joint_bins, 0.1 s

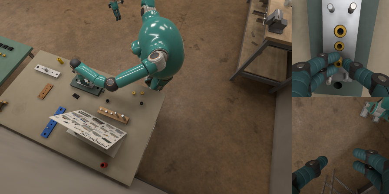R joints 37 126 -17 129 124 -78 -77, 290 -368 1069, 0 0 -100, -34 94 0, 40, tips 0 -29 145, 12 28 146, -12 28 146. L joints 85 40 -60 68 -103 95 -76, 585 163 921, 2 3 -100, -50 -87 -4, 3, tips 0 11 146, 12 -9 146, -12 -11 146. Torso joints 470. Base. Camera 170 826 1983, -3 -40 -92, -99 13 -2

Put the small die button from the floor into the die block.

128 128 128 128 128 128 128 81 128 128 128 128 128 128 128 128 128 128 128 128 128 128 128 128 0 128 128 128 128 128 128 128 128 128 128 128 128 128
